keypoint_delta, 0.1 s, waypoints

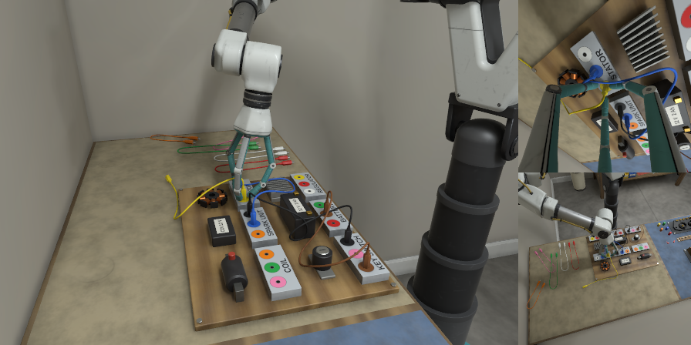R -37 438 782, -15 98 -9, 67 4 -74, 27, tips 0 -21 199, 15 8 200, -19 12 199. Base. Camera 474, 0 44 90, 100 0 0

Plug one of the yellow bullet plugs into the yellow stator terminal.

R500477501503501496497501503t500500499i500500500m500501499 B500499500
